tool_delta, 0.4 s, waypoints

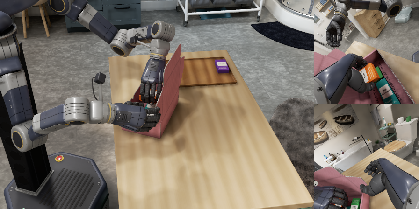R -21 723 925, 45 42 79, 87 0 -50, 39, tips 15 20 124, 21 74 126, 4 74 125, -13 75 122, -28 77 109. L -23 813 1120, 0 100 1, 31 -1 95, 50, tips 15 -12 124, 21 -77 126, 4 -77 125, -12 -78 121, -28 -76 109. Base. Camera 1783, 1 61 79, 100 -1 0

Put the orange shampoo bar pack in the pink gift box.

R500500500500500499499t500500500i500500500r500500500l499500500 L500476546500500501485t500488499i500506499m500504499r500501500l500501500 B500501500
